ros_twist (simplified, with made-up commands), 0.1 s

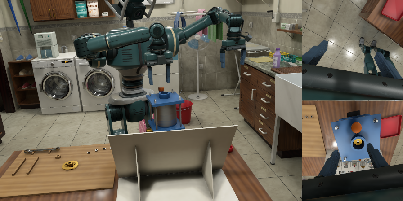R 472 -37 1167, -1 0 -100, 11 99 0, 64. L 395 406 1168, 0 0 -100, 0 -100 0, 110. Base. Camera 1488 -484 1463, -88 35 -33, 39 92 -6

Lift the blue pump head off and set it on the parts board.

right_twist: {linear: {x: 0.013, y: 0.021, z: -0.066}, angular: {x: 0.00, y: -0.02, z: -0.15}}
right_gripper: {position: 0.064}
left_twist: {linear: {x: 0.000, y: 0.000, z: 0.000}, angular: {x: 0.00, y: 0.00, z: 0.00}}
left_gripper: {position: 0.110}
cmd_vel: {linear: {x: 0.000, y: 0.000}, angular: {z: 0.00}}
